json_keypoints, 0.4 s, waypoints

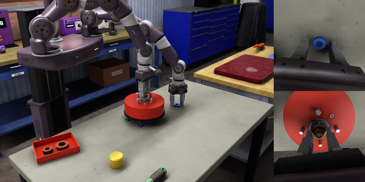R 431 50 146, -1 0 -100, -23 -97 1, 35. L 555 247 14, 0 0 -100, 74 67 0, 52. Base. Camera 869 -1058 668, -36 84 -40, 92 39 -1
{"right": {"points": [432.6, 50.2, 265.7, 437.7, 76.8, 145.5, 425.2, 22.7, 145.8]}, "left": {"points": [554.5, 247.6, 134.3, 581.4, 271.1, 14.3, 528.1, 223.3, 14.3]}, "base": [0.0, 0.0, 0.000]}

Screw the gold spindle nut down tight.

{"right": {"points": [433.1, 50.4, 265.1, 434.6, 59.6, 145.0, 428.8, 40.0, 145.2]}, "left": {"points": [554.4, 247.6, 134.4, 581.4, 271.2, 14.4, 528.0, 223.3, 14.4]}, "base": [0.1, 0.0, 0.000]}
